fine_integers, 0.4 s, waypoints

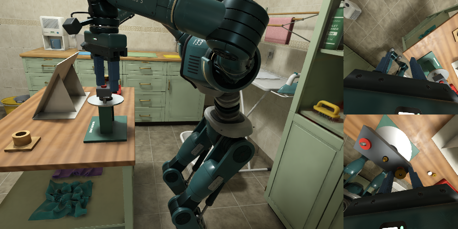R 476 -92 231, -1 0 -100, 83 -56 -1, 41. L 422 318 315, 1 0 -100, 62 -79 1, 52. Base. Camera 353 859 469, -17 -90 -40, -99 16 6
47558,-9224,23136,-27697,-14772,177,4132,42154,31791,31536,29669,10249,195,5158,0,0,0

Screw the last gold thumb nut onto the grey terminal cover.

47937,-10780,29162,-25406,-18436,121,4132,42156,31810,31533,29669,10248,197,5158,-2,11,3
